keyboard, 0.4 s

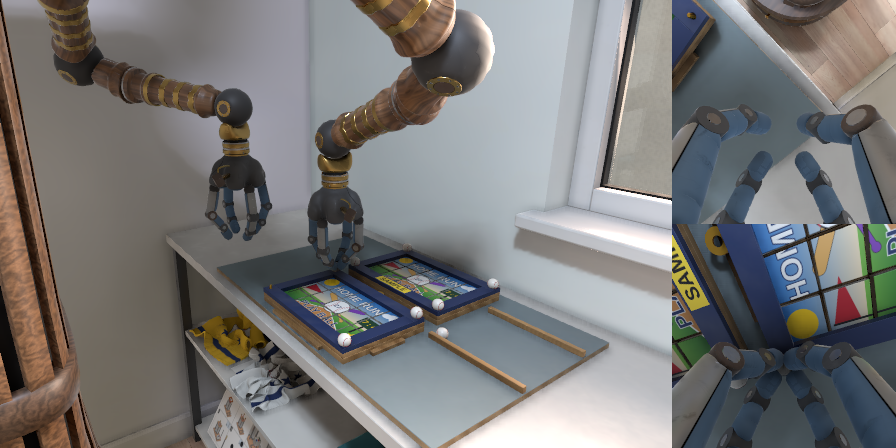R 1 424 1032, 1 100 0, -88 1 48, 11, tips 0 -14 177, 14 -1 176, 0 17 177, -16 -1 176. L -224 363 1081, 0 100 0, -82 0 -58, 44, tips 0 32 179, 32 0 179, 0 -32 179, -31 0 178. Base. Camera 488, 0 31 95, 100 0 0

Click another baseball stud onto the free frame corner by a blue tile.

R> d1 r13 w1 z4 thumb 0 -5 2 index 5 -1 1 middle 0 8 2 ring -6 -1 2 L> w1
